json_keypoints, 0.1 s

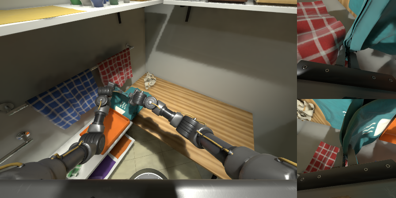R 660 129 229, 68 37 -64, -73 46 -50, 8. L 763 300 228, 82 7 -57, -55 35 -76, 8. Base. Head 0 49. Camera 129 0 807, 66 0 -75, 0 -100 0
{"right": {"points": [578.5, 85.5, 305.6, 669.6, 123.0, 235.7, 649.5, 135.7, 221.8]}, "left": {"points": [664.4, 291.2, 296.5, 755.0, 305.1, 217.8, 770.6, 295.2, 239.1]}, "base": [0.0, 0.0, 0.000], "head": [0.000, 0.852]}

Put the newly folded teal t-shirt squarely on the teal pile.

{"right": {"points": [593.2, 75.9, 294.5, 682.8, 114.1, 223.2, 662.9, 126.7, 210.0]}, "left": {"points": [680.9, 280.3, 288.6, 768.3, 296.1, 206.7, 784.4, 285.9, 226.6]}, "base": [0.0, 0.0, 0.001]}
